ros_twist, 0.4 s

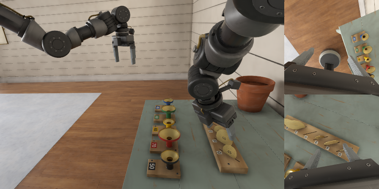R 564 -404 906, 45 -14 -88, -29 -96 0, 72. L 640 106 1066, 0 0 -100, 0 -100 0, 110. Camera 65 -552 1231, 67 64 -38, 67 -74 -6

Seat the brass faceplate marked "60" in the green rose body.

right_twist: {linear: {x: 0.028, y: -0.008, z: -0.072}, angular: {x: 0.01, y: 0.02, z: 0.00}}
right_gripper: {position: 0.072}
left_twist: {linear: {x: 0.000, y: 0.000, z: 0.000}, angular: {x: 0.00, y: 0.00, z: 0.00}}
left_gripper: {position: 0.110}
